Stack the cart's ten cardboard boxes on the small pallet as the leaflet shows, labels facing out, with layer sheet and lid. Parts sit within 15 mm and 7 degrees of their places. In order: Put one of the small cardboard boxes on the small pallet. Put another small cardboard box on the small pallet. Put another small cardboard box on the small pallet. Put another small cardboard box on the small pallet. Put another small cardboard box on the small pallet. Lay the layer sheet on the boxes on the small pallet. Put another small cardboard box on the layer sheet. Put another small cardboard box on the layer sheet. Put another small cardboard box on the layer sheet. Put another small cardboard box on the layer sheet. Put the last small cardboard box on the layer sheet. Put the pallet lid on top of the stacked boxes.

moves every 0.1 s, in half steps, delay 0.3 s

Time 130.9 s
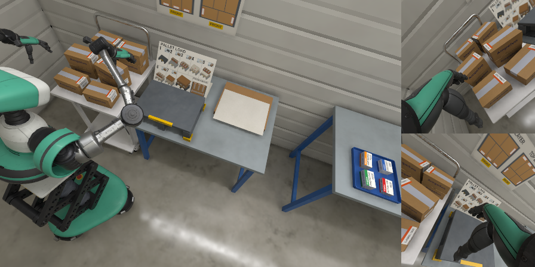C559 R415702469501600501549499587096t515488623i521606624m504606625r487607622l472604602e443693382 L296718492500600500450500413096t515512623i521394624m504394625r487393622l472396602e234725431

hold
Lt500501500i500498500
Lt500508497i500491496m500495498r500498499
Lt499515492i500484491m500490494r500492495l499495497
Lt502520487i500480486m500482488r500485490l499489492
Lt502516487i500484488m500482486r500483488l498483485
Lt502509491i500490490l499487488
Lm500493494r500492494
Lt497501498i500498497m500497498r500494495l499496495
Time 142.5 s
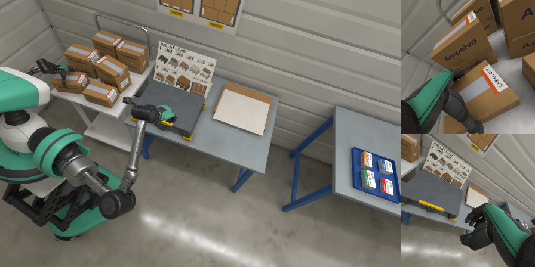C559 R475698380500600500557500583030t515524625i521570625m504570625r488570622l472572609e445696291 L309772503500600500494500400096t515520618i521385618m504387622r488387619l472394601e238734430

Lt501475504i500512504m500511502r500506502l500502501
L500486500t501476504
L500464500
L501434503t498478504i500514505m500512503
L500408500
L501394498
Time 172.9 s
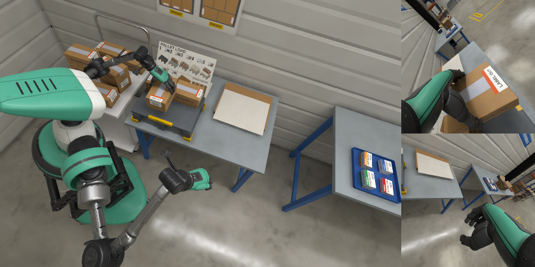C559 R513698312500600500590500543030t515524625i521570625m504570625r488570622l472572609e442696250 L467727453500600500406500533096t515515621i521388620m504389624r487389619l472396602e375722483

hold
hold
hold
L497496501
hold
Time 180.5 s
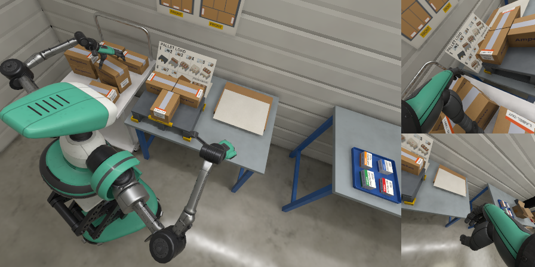C559 R538698341500600501571500571030t515524625i521570625m504570625r488570622l472572609e491696259 L386732502501600498420500440096t515528614i521378614m504378615r487377612l471381590e304694435

L408502562502472501500
L408502562502474501500
L408502562501474503500
L410502563501472503500
L410502563502472501500
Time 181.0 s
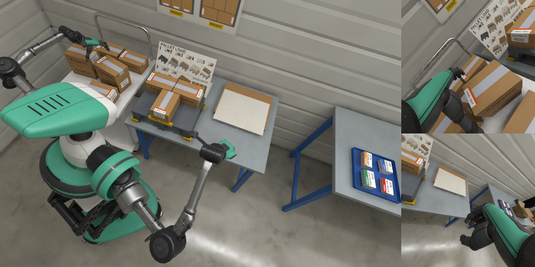C559 R538698341500600501571500571030t515524625i521570625m504570625r488570622l472572609e491696259 L362732519501600499437500422096t515528614i521378614m504378615r487377612l471381590e302687430

L411500561502474501500
L426500552502478501500
L441502542501482503500
L448502537501484503500
L452502534502486501500
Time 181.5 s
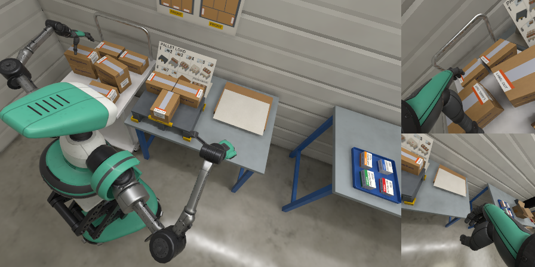C559 R538698341500600501571500571030t515524625i521570625m504570625r488570622l472572609e491696259 L337732536501600500458500409096t515528614i521378614m504378615r487377612l471381590e304692433

L470502520500492500500
L491500507
hold
hold
hold
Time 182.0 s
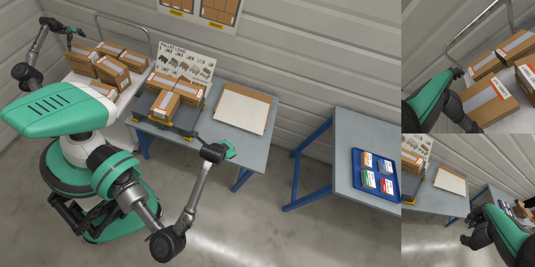C559 R538698341500600500571500571030t515524625i521570625m504570625r488570622l472572609e491696259 L326733544501600499469500405096t515528614i521378614m504378615r487377612l471381590e309702440

hold
L497522498502498501500
L494546499
L494562499500498500500
L498566499500498500500t500497502i500503502m500503502r500503502l500502502
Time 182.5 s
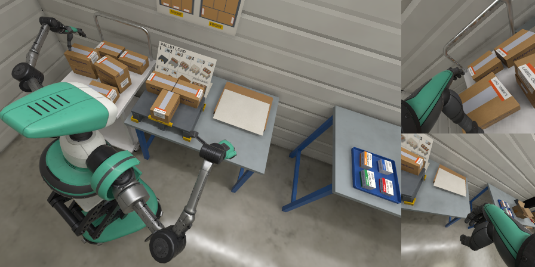C559 R538698341500600500571500571030t515524624i521570625m504570625r488570622l472572609e491696259 L326733544500600500469500405096t515528614i521378614m504378615r487377612l471381590e309703440

L498558499t500495504i500505504m500505504r500505504l501504504
L500542500m500505504r500505504
L500522500i500505504m500505504r500505504l500504504
Li500506504m500506503r500506504l500505504
Lt500498500i500507504m500506503r500506504l500505504
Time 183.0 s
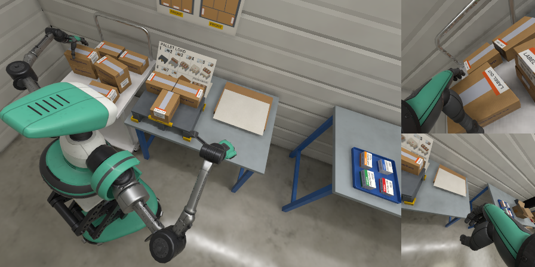C559 R538698341500600500571500571030t515524625i521570625m504570625r488570622l472572609e491696259 L325749543499600500470500405096t515525616i521382617m504381618r487381614l472384593e306698437

Lt500497501i500502501m500506503r500507503l500505503
Lt500496502m500505503r500507503l500505503
Lt500497501i500507503m500501500r500502501l500505504
Lt501487504i500513505m500503500r500503501l500504503
Lt501477506i500517505m500506500r500505501
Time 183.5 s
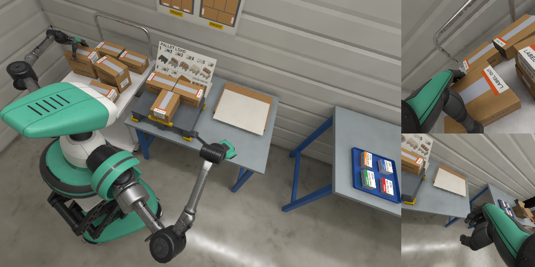C559 R538698341500600500571500571030t515524625i521570625m504570625r488570622l472572609e491696259 L325751543500600500470500405096t515521618i521386620m504389623r487389620l472392599e306699437

Lt501474506i499518505m500508501r500506502
Lt500476505m500508501
Lm500508501
L499498502t500478504r501507502
L499480502i500518505
L500460500
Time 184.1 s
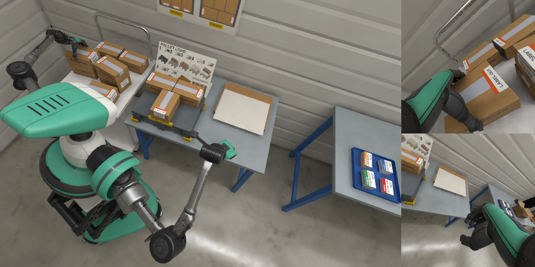C559 R538698341500600501571500571030t515524625i521570625m504570625r488570622l472572609e491696259 L325751543499600500470500405096t515516620i521389621m504390623r487390620l472396602e306699437

L500446500t497479504m500509501
L501446498
L501466498
hold
L500496500t496479503
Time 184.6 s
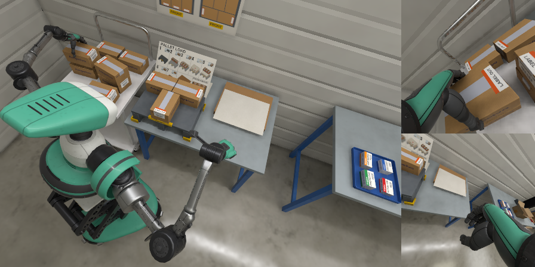C559 R538698341500600500571500571030t515524625i521570625m504570625r488570622l472572609e491696259 L325744543499600500470500405096t517516621i521389621m504390623r487390620l472396602e306698437

hold
hold
Lt495480503
hold
hold
Le498504499
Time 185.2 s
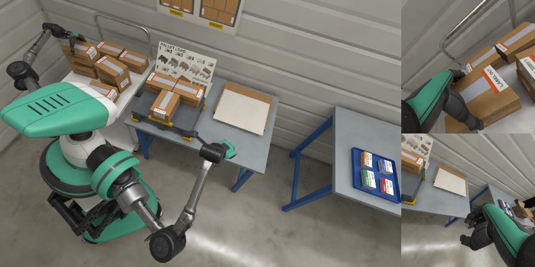C559 R538698341500600500571500571030t515524625i521570625m504570625r488570622l472572609e491696259 L325741543499600500470500405096t516515621i521388621m504389623r487390620l472396602e307699438

Re500500500 L499496497
Re499496497 Lt496481503m501510502e498506499
hold
hold
L494478483e485486486
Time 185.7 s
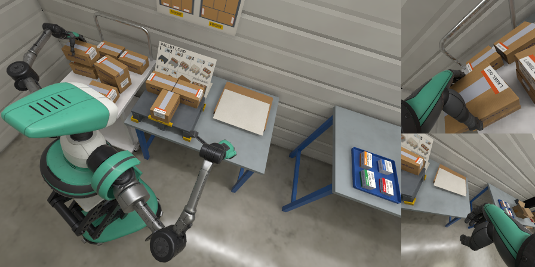C559 R538698341500600500571500571030t515524625i521570625m504570625r488570622l472572609e491696260 L325741543499600500470500405096t515516621i521388621m504389623r487389620l472396602e307699438

L490458466t496482503i500519506e472476472
L484438449e465462454
L485428435501502498500e461456447
L508432426500508500500
L539438425500514500500
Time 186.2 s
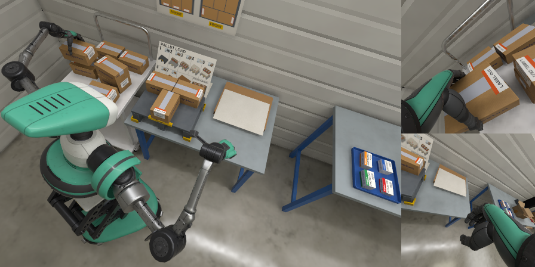C559 R538698342500600500571500571030t515524624i521570625m504570625r488570622l472572609e491696259 L324736539499600500470500405096t515516621i522388621m504389623r488389620l472396602e304697434

L568462431498520499500
L588478440498524499500
L598488448498526499500
L601490450498526499500t497483503i499519505r500508502
L601492450500526500500
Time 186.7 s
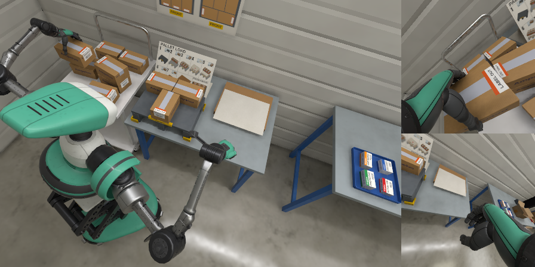C559 R538698341500600500571500571030t515524624i521570625m504570625r488570622l472572609e491695259 L332723521499600501460500408096t514516621i522388621m504390623r488389620l472396602e295687420

L601494450500526500500
L600494452499526497500
L600494452499526497500
L598496451500524500500
L598496451500524500500
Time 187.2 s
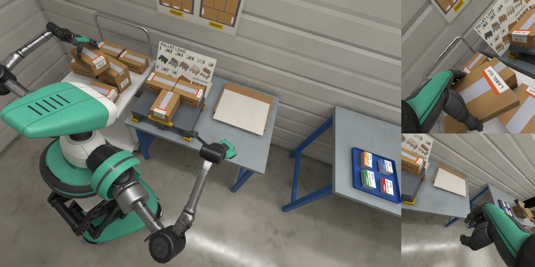C559 R538698341500600500571500571030t515524625i521570625m504570625r488570622l472572609e491695259 L358722508499600501439500420096t514517621i522389621m504390623r488390620l472396602e295687420

L598494451498526499500
L598494451498526499500t498483503
L598496451500524500500
L598496451501524498500
L598494451499526497500
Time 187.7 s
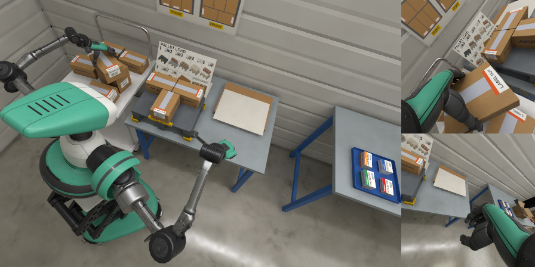C559 R538698341500600500571500571030t515524624i521570625m504570625r488570622l472572609e491695259 L385722495499600500423500437096t514517621i522389621m504390623r488390620l472396602e300692429

L598494451499526497500
L598496451500526500500e579542555
L598496451500524500500t498484503i499519505e580534549
L598494451500524500500
L598496451500526500500
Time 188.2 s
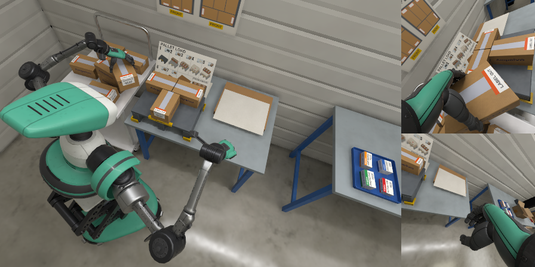C559 R538698341500600500571500571030t515524625i521570625m504570625r488570622l472572609e491695259 L411722482500600500410500456096t515517621i522389621m504390623r488390620l472396602e314704444

L598494451501526498500
L597496450501524498500
L597494450501524498500
L598496451501524498500
L598496451501526498500e595496504
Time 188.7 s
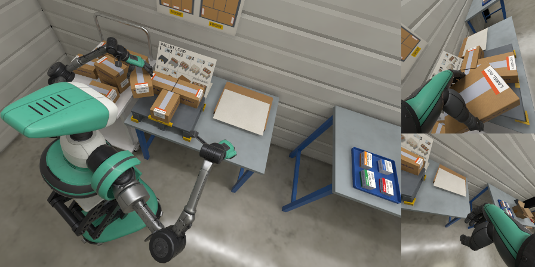C559 R538698341500600500571500571030t515524625i521570625m504570625r488570622l472572609e491695259 L438721470500600500402500478096t515517621i521389621m504390623r488390620l472396602e338712455

L597494450501526498500e593492499
L597494450501524498500e595490493
L597496450498524499500e594490486
L597494453498524499500
L597496453501524498500
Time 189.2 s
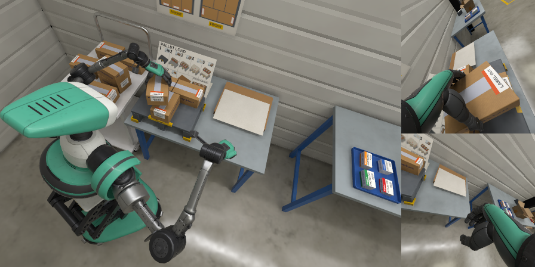C559 R538698341500600500571500571030t515524625i521570625m504570625r488570622l472572609e491695259 L464721457500600501400500501096t516517621i521389621m504390623r488390620l472396602e364713458

L596496452501524498500
L596498452501524498500t496484503m500510502r501508502
L588502457499522497500e578472458
L575512463499520497500e563476460
L544520480
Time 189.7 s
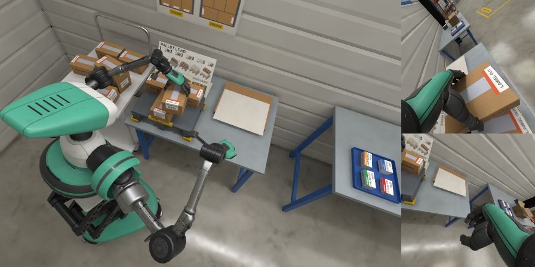C559 R538698341500600500571500571030t515524625i521570625m504570625r488570622l472572609e491695259 L490721444499600500403499524096t516517621i521389621m504390623r488390620l472396602e390709451

L518526492502504497500
L501518503
hold
hold
hold
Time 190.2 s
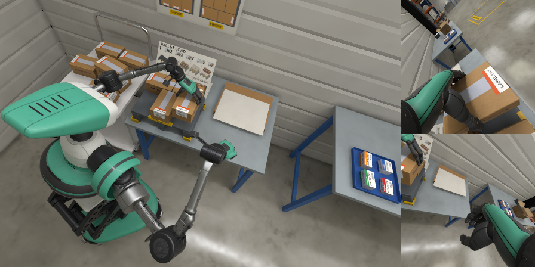C559 R538698341500600500571500571030t515524625i521570625m504570625r488570622l472572609e491695259 L504727437500600501406500535096t515517621i521389621m504390624r488390620l472396602e404706443

L504512500495498501500
L507532504493498505500
L504552505
L501560503497500501500
L498566499
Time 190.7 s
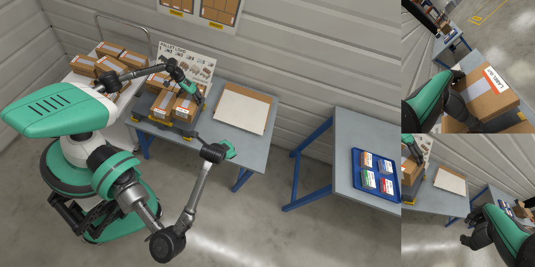C559 R538698341500600500571500571030t515524625i521570625m504570625r488570622l472572609e491695259 L505729438500600498406500534096t515517621i521389621m504390624r488391620l472396602e404707443

L497564501500500500500m501510501r500509503
L499558502
L501546503
L502534504
L501524505t498488502i499514504m501507501r500508502
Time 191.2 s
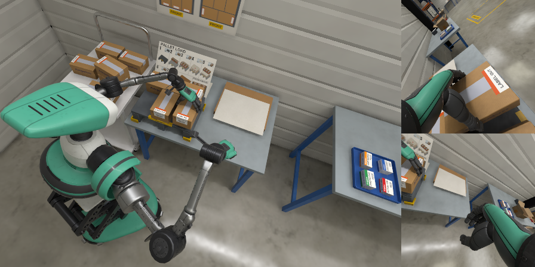C559 R538698341500600500571500571030t515524624i521570625m504570625r488570622l472572609e491695259 L505747438498600497406500535096t515517621i521389621m504390623r487391620l472396602e403716442

Lt499496501i500505502m500502501r500503501
Lt499500500i500499500m500499500r500499500
Lt499501499i500499499m500499499r500499499l500498499
Lt499501499i500500499m500499498r500499499l500497498
L499502502t499501499i500499499m500498498r500498499l500497498
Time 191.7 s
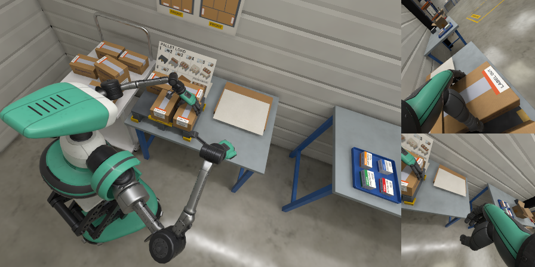C559 R538698341500600501571500571030t515524625i521570625m504570625r488570622l472572609e491695259 L505754439498600497406500535096t516518620i521388621m504390624r487390620l472396602e403720441

Lt499504497i500495496m500494496r500495497l500493495
Lt504506496i499494496m500494496r500493495
Lt498504497
Lt499501499i499500500l500496496
L499498497501500503500t498499500i500502501
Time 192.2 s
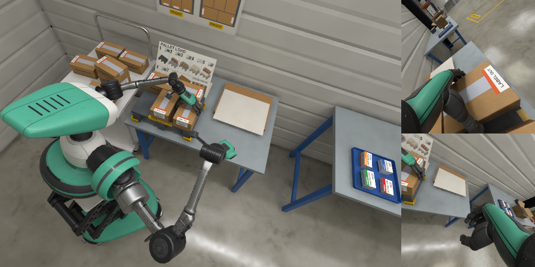C559 R538698341500600500571500571030t515524624i521570625m504570625r488570622l472572609e491695259 L505754439498600497406500535096t515523618i521383617m504384620r487385617l472391599e403720441

L499494495505500507500
L501490491508500514500e519470491
L500488488511500520500l499497497
L499486486512500523500
L494488490511500520500
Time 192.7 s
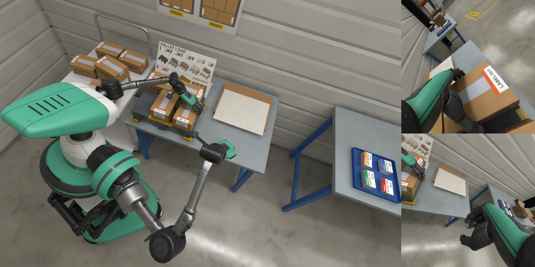C559 R538698341500600500571500571030t515524624i521570625m504570625r488570622l472572609e491695259 L505754439495600499406495534096t515525616i521382617m504382618r487381614l473388597e404719441

L489488496507500516500
L479494504504500509500
L472498509
L468500511m500501501
L471500511
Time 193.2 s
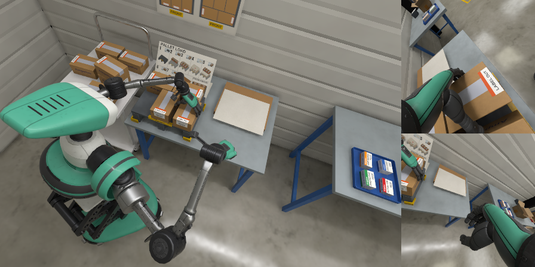C559 R538698341500600500571500571030t515524624i521570625m504570625r488570622l472572609e491695259 L503751437477597507409476533096t515525616i521382616m504381617r487381614l473388596e410711437

L482500508
hold
Li501501501
Lm500502501
L498494499i501502502
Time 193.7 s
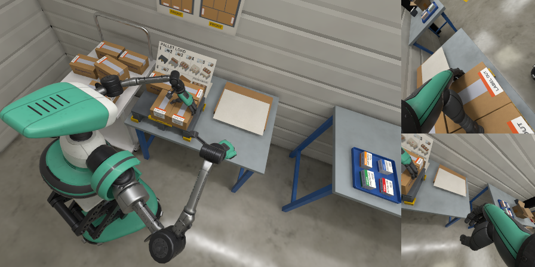C559 R538698341500600500571500571030t515524625i521570625m504570625r488570622l472572609e491695259 L497751439477597508409476533096t515525616i521381616m504381618r487381614l473387596e405713442

L501476498
L503452499500498500500t500503498i500499499m499499498r500498498l499495495
L486434508501490498500t500504498i500497497m499497497r500496497l499494495
L464430523502480497500m500496497l499494495
L435452540502474497500i499498498e432492548
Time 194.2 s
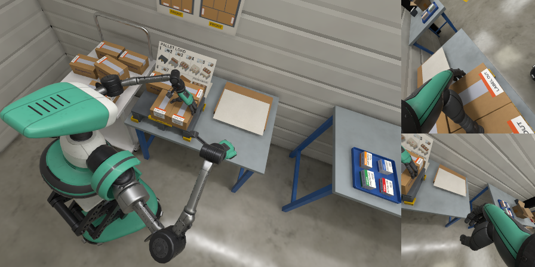C559 R538698341500600500571500571030t515524625i521570625m504570625r488570622l472572609e491695259 L497748439477597507409475533096t515525616i522382617m504381618r487381614l473387596e405712441

L416478553502474497500i499499499e410504554
L406494558502474497500
L403498559502476497500
L403500559501476498500
L405500560499476497500
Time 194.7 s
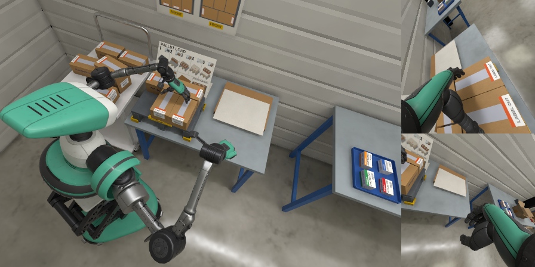C559 R538698341500600501571500571030t515524625i521570625m504570625r488570622l472572609e491695259 L482736448479598505403478514096t515528614i521379614m504378615r487377611l471381591e393709450

L406500558499476497500
L404500557501476498500e402500510
L403500559501474498500e403494503
L403498559501474498500
L406498558502476497500
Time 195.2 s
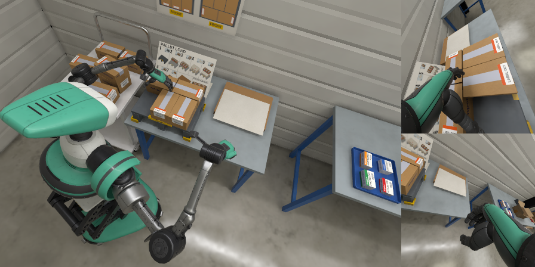C559 R538698341500600501571500571030t515524624i521570625m504570625r488570622l472572609e491695259 L457736463482598502402482492096t515529614i521378614m504378615r487377611l471381590e366713458

L406500558502476497500
L404500557501476498500
L404498557501476498500
L406498558502476497500
L406500558502476497500
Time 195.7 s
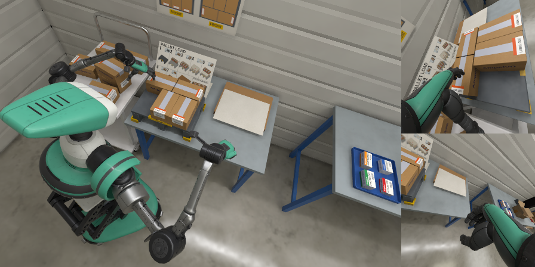C559 R538698341500600501571500571030t515524625i521570625m504570625r488570622l472572609e491695259 L431736479485599500406486469096t515529614i521378614m504378615r487377611l471381590e340712456

L404498557502476497500
L404498557501476498500
L406498558501474498500
L406500558502474497500
L404498557502476497500
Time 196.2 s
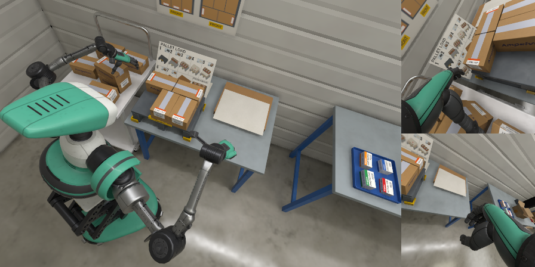C559 R538698341500600501571500571030t515524624i521570625m504570625r488570622l472572609e491695259 L406735494489599499415489448096t515529614i521378614m504377615r487377611l471381590e319707448

L404498557502476497500
L406498558502476497500
L404500557504476498500
L404500557504474498500
L404500557502474497500
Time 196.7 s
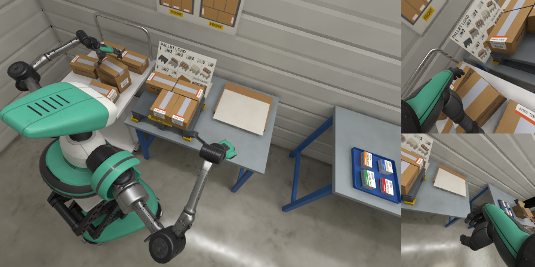C559 R538698341500600501571500571030t515524625i521570625m504570625r488570622l472572609e491695259 L380735510492600498429493430096t515529614i521378614m504377615r487377611l471381590e307700438

L406498558502476497500e492498490
L406500558502476497500e498502496
L407502557502476497500e500506500
L405510556504476498500
L410524554504476498500
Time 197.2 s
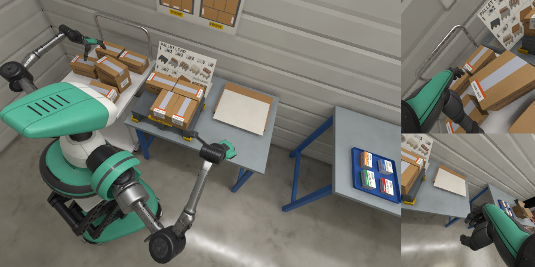C559 R538698341500600500571500571030t515524625i521570625m504570625r488570622l472572609e491695259 L355735525496600498446496416096t515529614i521378614m504377615r487377611l471381590e303696433

L418544549503478499500
L438562538501482498500
L456570528503486499500
L471562518502492501500
L481542512502494501500
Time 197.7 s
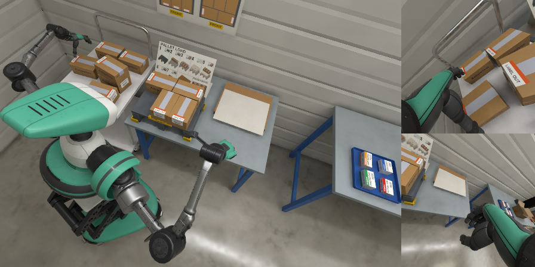C559 R538698341500600501571500571030t515524624i521570625m504570625r488570622l472572609e491695259 L331742539499600499465499406096t515529614i521378614m504377615r487377611l471381590e304698435

L493522505
hold
hold
L500498500
L500504500
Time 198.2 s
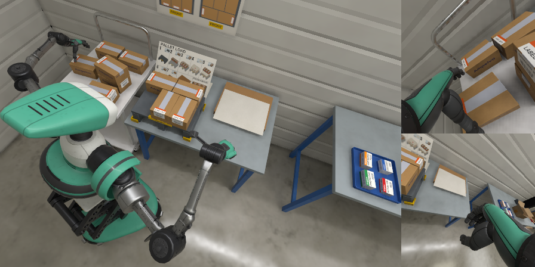C559 R538698341500600500571500571030t515524625i521570625m504570625r488570622l472572609e491695259 L326754543500600500471500404096t515529614i521378614m504377615r487377611l471381590e306701437

L497524501
L496546500
L496562500501498498500
L497568501t500497502i500502502m500503502r500503502l500502502
L497558501t500495504i500505504m500505504r500505504l500504504
L500544500t500495503i500505504m500505504r500505504l500504504
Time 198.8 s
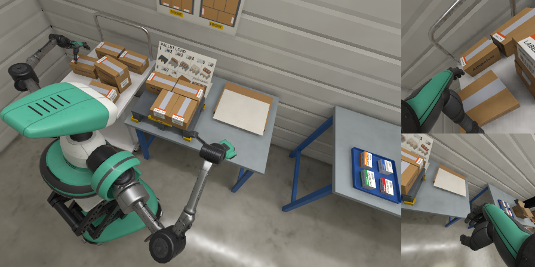C559 R538698341500600500571500571030t515524625i521570625m504570625r488570622l472572609e491695259 L325759543500600500471500404096t515529614i521378614m504377615r487377611l471381590e306702437

L500522500i500506504m500505503r500505504l500505504
L500508500t500499500i500506504m500506503r500506504l500505504
Lt500499501i500507504m500505503r500506504l500505504
Lt500497501i500501500m500504503r500506503l500505504
Lt500496502m500504503r500507503l500505503
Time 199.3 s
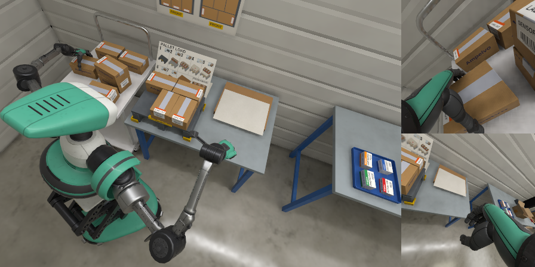C559 R538698341500600500571500571030t515524625i521570625m504570625r488570622l472572609e491695259 L325772543500600500472500404096t515523617i521384618m504383619r487382616l471386595e308705439

Lt500496502m500505502r500503501l501505504
Lt500497501i500505502m500502500
Lt500486504i500510504m500504500r500503501l500501501
Lt501476506i500515505m500508501r500505501
Lt500475505i500515505m500509501r500506502
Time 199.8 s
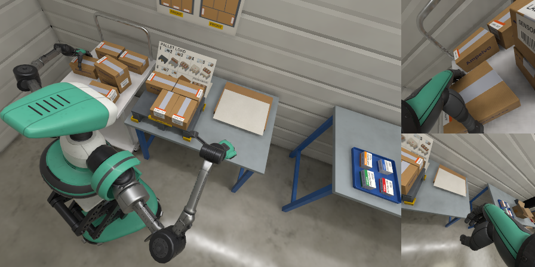C559 R538698341500600500571500571030t515524625i521570625m504570625r488570622l472572609e491695259 L325772543500600501472501404096t515521618i521386619m504389623r487389620l472395601e308705439

Li500515505m500510502
L500496500t500478504
L500478500t500479504i499516505r500507502
L499458502r500508502
L499446502
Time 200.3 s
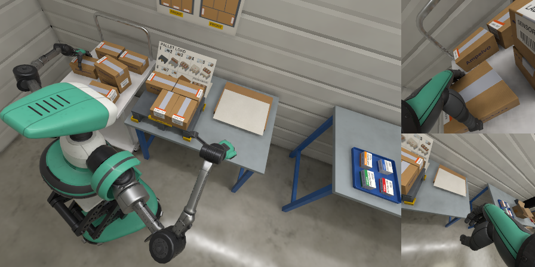C559 R538698341500600501571500571030t515524625i521570625m504570625r488570622l472572609e491695259 L325772543500600500472500404096t515515621i521387620m504389623r487389619l472395602e308705439

L501448498500500500500t497480503i500516505
L501466498
hold
Lt495481503m501511501r501507502
hold
